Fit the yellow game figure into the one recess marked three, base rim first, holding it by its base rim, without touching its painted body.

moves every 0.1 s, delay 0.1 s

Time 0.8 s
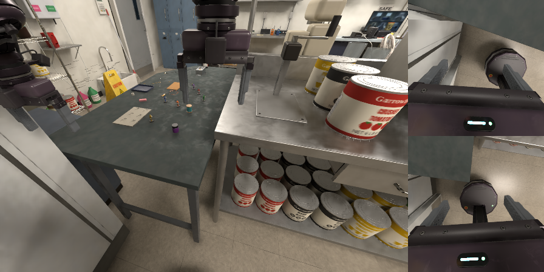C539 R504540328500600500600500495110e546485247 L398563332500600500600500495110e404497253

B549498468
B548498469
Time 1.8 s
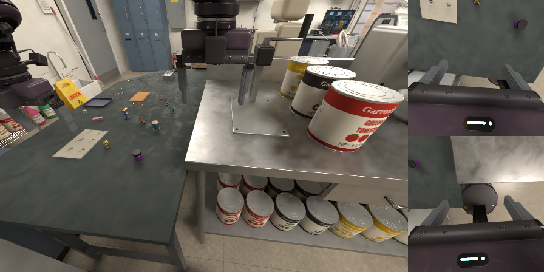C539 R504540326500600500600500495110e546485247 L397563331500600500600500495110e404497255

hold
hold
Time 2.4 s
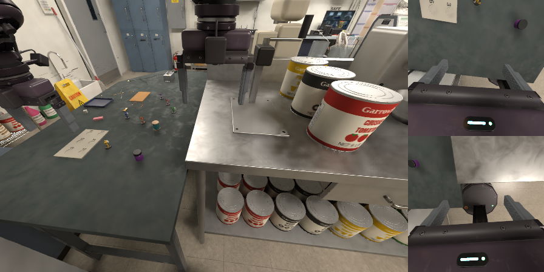C539 R504540327500600500600500495110e546485248 L398563332500600500600500495110e404497256

hold
L501506510500497500460
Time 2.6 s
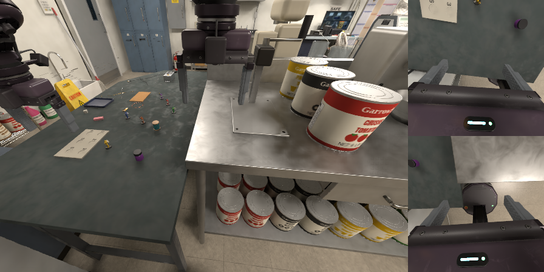C539 R504540327500600500600500495110e546485248 L398563332500600500600500495110e404497256

L501515521500493500460
L500524531500489500460
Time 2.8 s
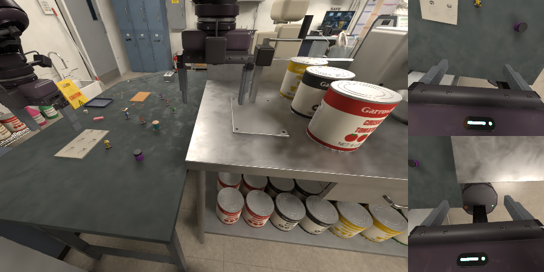C539 R504540327500600500600500494110e546485248 L398566337500600500600500500110e404498261

L500530538500486500500
L501533540501485500460
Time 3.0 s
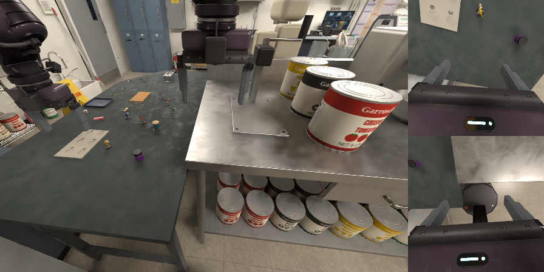C539 R504540327500600500600500494110e546485248 L397571343501600499600499508094e404500265

L501535538501485501463
L500538534501485501500
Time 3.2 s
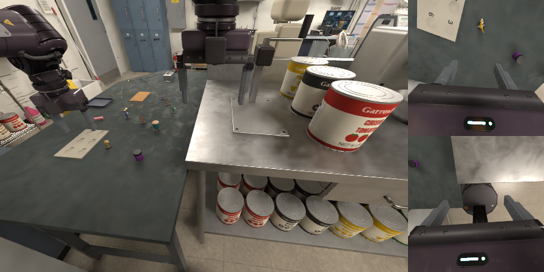C539 R504540327500600500600500495110e546485248 L397581354500600499598500522070e406507278

L501539531501486500500e501533535
L501535525501488500500e500532529
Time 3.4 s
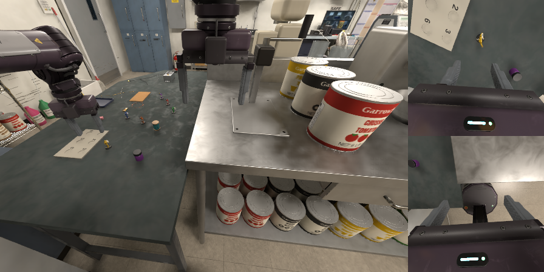C539 R504540327500600500600500495110e546485248 L397588359500600499595500530053e407509281

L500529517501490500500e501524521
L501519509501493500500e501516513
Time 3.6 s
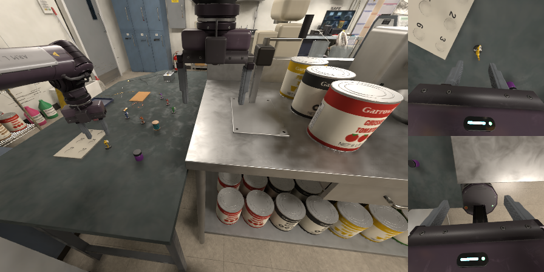C539 R504540327500600500600500495110e546485248 L397595364500600499592500538050e407517288

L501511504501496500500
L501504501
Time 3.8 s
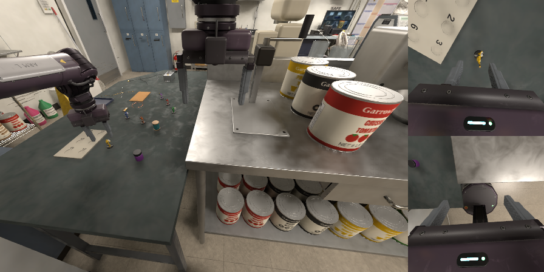C539 R504540327500600500600500495110e547485247 L397599366500600499591500542050e407520290

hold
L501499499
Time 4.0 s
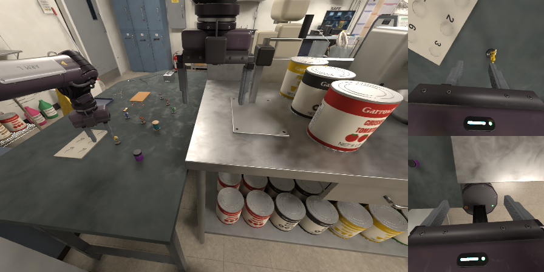C539 R504540327500600500600500495110e546485248 L397600367500600500590500543050e406521291

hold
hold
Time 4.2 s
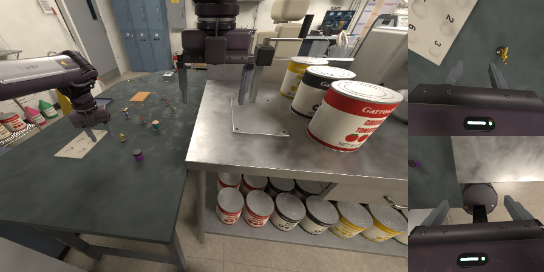C539 R504540327500600500600500495110e546485248 L397600367500600500590500543050e406521291

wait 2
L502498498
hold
